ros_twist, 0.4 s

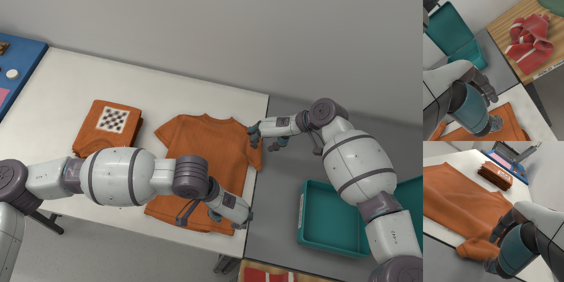R 776 -455 65, 2 7 -100, 29 95 8, 32, tips 21 32 153, 30 84 155, 6 84 154. L 526 -318 72, 0 0 -100, 22 98 0, 28, tips 21 -34 153, 30 -82 154, 6 -83 154. Base. Camera 295 -201 986, 47 -8 -88, -3 -100 7

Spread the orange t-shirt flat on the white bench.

right_twist: {linear: {x: 0.000, y: 0.006, z: -0.022}, angular: {x: 0.01, y: 0.00, z: 0.02}}
right_gripper: {position: 0.032}
right_thumb: {thumb_x: 0.000, thumb_y: 0.000, thumb_z: 0.000}
right_index: {index_x: 0.000, index_y: 0.000, index_z: 0.000}
right_middle: {middle_x: 0.000, middle_y: 0.000, middle_z: 0.000}
left_twist: {linear: {x: -0.009, y: -0.048, z: -0.036}, angular: {x: -0.01, y: 0.01, z: -0.01}}
left_gripper: {position: 0.028}
left_thumb: {thumb_x: 0.000, thumb_y: 0.000, thumb_z: 0.000}
left_index: {index_x: 0.000, index_y: 0.000, index_z: 0.000}
left_middle: {middle_x: 0.000, middle_y: 0.000, middle_z: 0.000}
cmd_vel: {linear: {x: 0.000, y: 0.000}, angular: {z: 0.000}}
